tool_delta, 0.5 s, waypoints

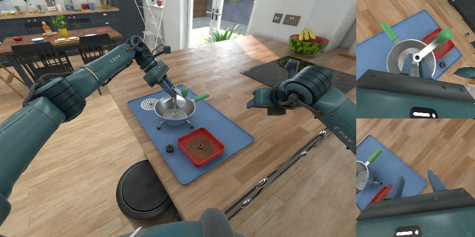R 277 312 420, 7 74 67, 100 0 -10, 61. L -18 325 527, 63 76 -17, -26 0 -97, 18. Base. Head 11 41. Camera 486, 0 66 75, 100 0 0

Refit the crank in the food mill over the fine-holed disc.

R500500499501500500500 L498501504500500500489 B500500500
